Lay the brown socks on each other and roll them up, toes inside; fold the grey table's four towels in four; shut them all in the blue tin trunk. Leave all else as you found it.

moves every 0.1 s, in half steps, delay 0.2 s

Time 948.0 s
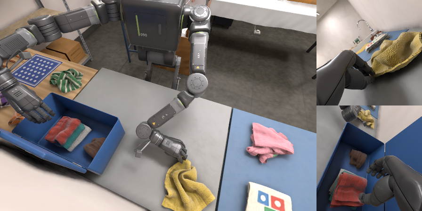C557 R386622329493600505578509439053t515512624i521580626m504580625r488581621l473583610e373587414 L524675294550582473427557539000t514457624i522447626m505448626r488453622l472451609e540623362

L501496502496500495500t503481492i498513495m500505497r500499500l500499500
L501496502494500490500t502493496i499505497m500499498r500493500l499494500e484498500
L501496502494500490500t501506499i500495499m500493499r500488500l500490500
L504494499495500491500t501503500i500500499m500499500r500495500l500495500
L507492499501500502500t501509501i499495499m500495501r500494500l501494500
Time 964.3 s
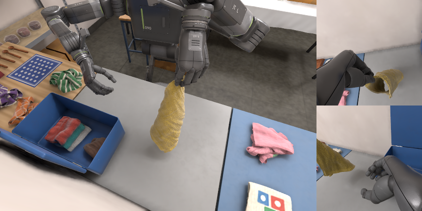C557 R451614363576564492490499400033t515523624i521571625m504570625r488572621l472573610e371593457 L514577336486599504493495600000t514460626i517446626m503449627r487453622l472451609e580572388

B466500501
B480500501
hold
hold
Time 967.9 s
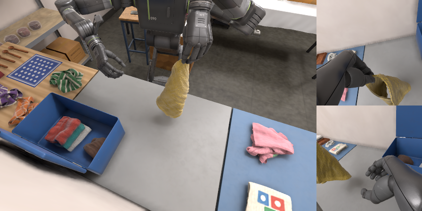C557 R456615380576564493491500400033t515523624i521571625m504570625r488572621l472573610e375593472 L519578353486599504492495600000t514460626i517446626m503449627r487453622l472451609e585572404

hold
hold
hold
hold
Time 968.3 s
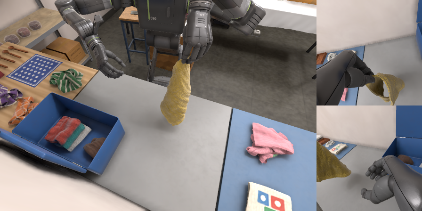C557 R456615380576564493491500400033t515523624i521571625m504570625r488572621l472573610e375593472 L519578353486599504492495600000t514460626i517446626m503449627r487453622l472451609e585572404

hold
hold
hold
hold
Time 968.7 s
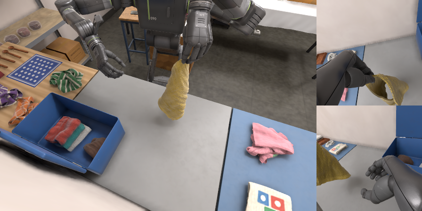C557 R456615380576564493491500400033t515523624i521571625m504570625r488572621l472573610e375593472 L519578353486599504492495600000t514460626i517446626m503449627r487453622l472451609e585572404

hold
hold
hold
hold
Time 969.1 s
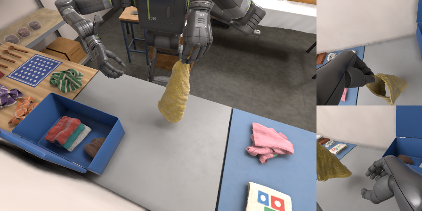C557 R456615380576564493491500400033t515523624i521571625m504570625r488572621l472573610e375593472 L519578353486599504492495600000t514460626i517446626m503449627r487453622l472451609e585572404

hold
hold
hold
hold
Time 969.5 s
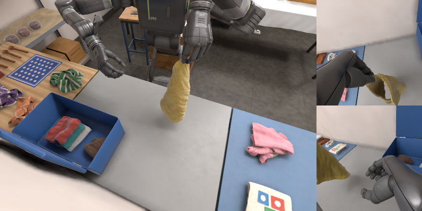C557 R456615380576564493491500400033t515523624i521571625m504570625r488572621l472573610e375593472 L519578353486599504492495600000t514460626i517446626m503449627r487453622l472451609e585572404

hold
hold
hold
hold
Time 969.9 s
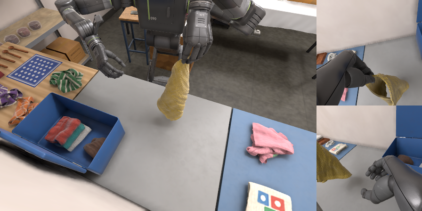C557 R456615380576564493491500400033t515523624i521571625m504570625r488572621l472573610e375593472 L519578353486599504492495600000t514460626i517446626m503449627r487453622l472451609e585572404

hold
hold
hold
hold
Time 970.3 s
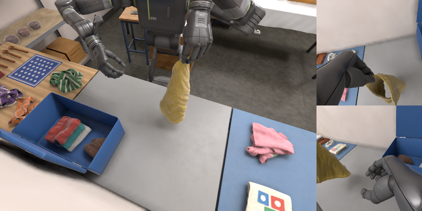C557 R456615380576564493491500400033t515523624i521571625m504570625r488572621l472573610e375593472 L519578353486599504492495600000t514460626i517446626m503449627r487453622l472451609e585572404

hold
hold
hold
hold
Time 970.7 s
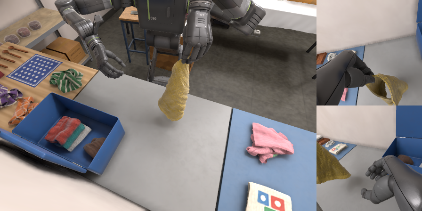C557 R456615380576564493491500400033t515523624i521571625m504570625r488572621l472573610e375593472 L519578353486599504492495600000t514460626i517446626m503449627r487453622l472451609e585572404

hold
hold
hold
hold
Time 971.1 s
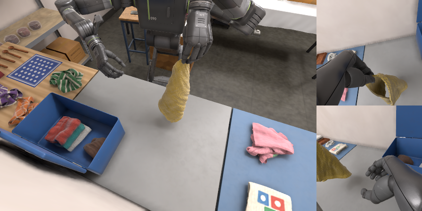C557 R456615380576564493491500400033t515523624i521571625m504570625r488572621l472573610e375593472 L519578353486599504492495600000t514460626i517446626m503449627r487453622l472451609e585572404

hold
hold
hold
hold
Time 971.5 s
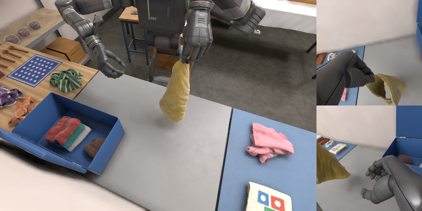C557 R456615380576564493491500400033t515523624i521571625m504570625r488572621l472573610e375593472 L519578353486599504492495600000t514460626i517446626m503449627r487453622l472451609e585572404

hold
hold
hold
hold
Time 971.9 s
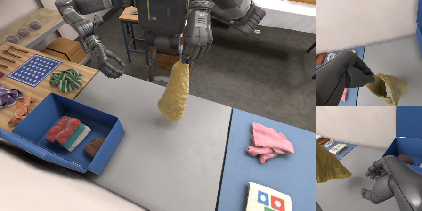C557 R456615380576564493491500400033t515523624i521571625m504570625r488572621l472573610e375593472 L519578353486599504492495600000t514460626i517446626m503449627r487453622l472451609e585572404

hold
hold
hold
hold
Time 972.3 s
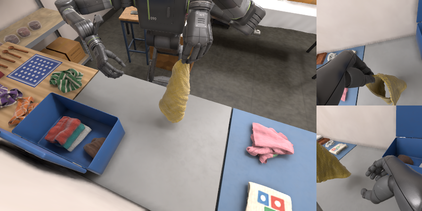C557 R456615380576564493491500400033t515523624i521571625m504570625r488572621l472573610e375593472 L519578353486599504492495600000t514460626i517446626m503449627r487453622l472451609e585572404

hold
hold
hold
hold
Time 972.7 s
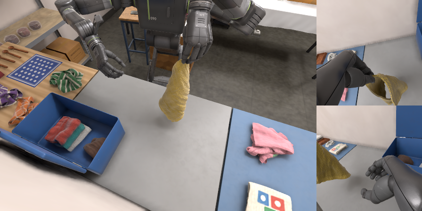C557 R456615380576564493491500400033t515523624i521571625m504570625r488572621l472573610e375593472 L519578353486599504492495600000t514460626i517446626m503449627r487453622l472451609e585572404

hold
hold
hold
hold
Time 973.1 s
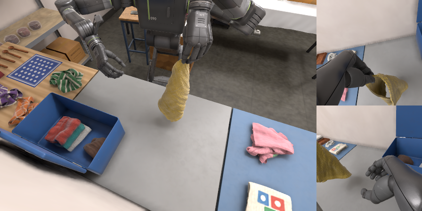C557 R456615380576564493491500400033t515523624i521571625m504570625r488572621l472573610e375593472 L519578353486599504492495600000t514460626i517446626m503449627r487453622l472451609e585572404

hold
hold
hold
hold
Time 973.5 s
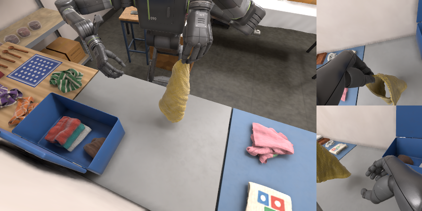C557 R456615380576564493491500400033t515523624i521571625m504570625r488572621l472573610e375593472 L519578353486599504492495600000t514460626i517446626m503449627r487453622l472451609e585572404

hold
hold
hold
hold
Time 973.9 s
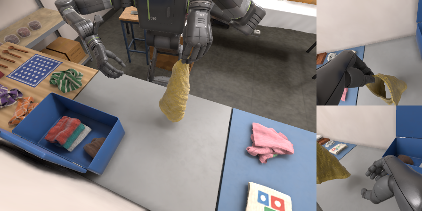C557 R456615380576564493491500400033t515523624i521571625m504570625r488572621l472573610e375593472 L519578353486599504492495600000t514460626i517446626m503449627r487453622l472451609e585572404

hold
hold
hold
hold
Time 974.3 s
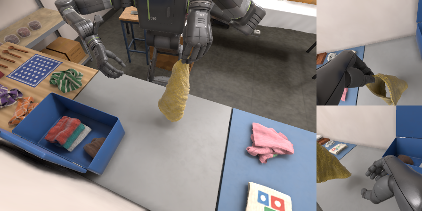C557 R456615380576564493491500400033t515523624i521571625m504570625r488572621l472573610e375593472 L519578353486599504492495600000t514460626i517446626m503449627r487453622l472451609e585572404

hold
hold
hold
R503498503500502500500 L501498502500496500500
